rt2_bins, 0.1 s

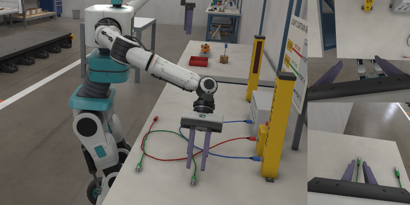R 391 -767 44, -14 -63 -76, -98 21 1, 32. L 423 122 326, 0 0 -100, 0 -100 0, 128. Base. Camera 239 -1685 573, 1 94 -34, 100 0 5

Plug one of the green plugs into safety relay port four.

0 128 124 122 128 128 128 192 128 128 128 128 128 128 0 128 128 128
